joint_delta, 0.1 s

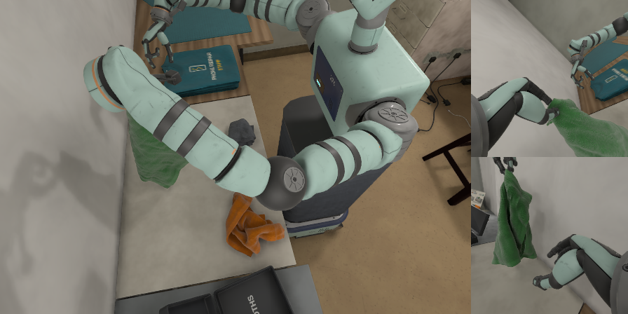R joints 70 65 -34 88 126 -73 39, 568 -178 1148, -14 56 -81, 90 42 14, 29, tips 12 11 105, 13 68 106, 5 36 62. L joints 102 47 -50 63 140 -78 -7, 595 46 1287, 14 -39 -91, -31 86 -41, 0, tips 13 -32 103, 14 -45 104, 6 -38 53. Torso joints 249. Base. Camera 426 501 1648, -4 -51 -86, -98 17 -5

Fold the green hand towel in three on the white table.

R504502499497506495506501t500500500i500500500m500500500 L502497504495498504496501t501489496i502510496 B500500500
